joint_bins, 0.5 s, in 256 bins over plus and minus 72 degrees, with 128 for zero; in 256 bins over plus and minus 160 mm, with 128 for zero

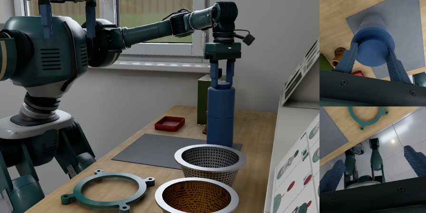R joints 146 40 -113 101 -47 98 -125, 377 -178 378, 0 0 -100, 0 -100 0, 110. L joints 106 38 -97 74 -79 96 -162, 550 248 222, 0 0 -100, -30 -96 0, 53. Torso joints 335. Base. Camera 1041 -704 399, -59 77 -23, 79 61 -1

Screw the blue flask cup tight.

128 128 128 128 128 128 128 255 129 128 128 129 128 127 159 148 128 128 128 128
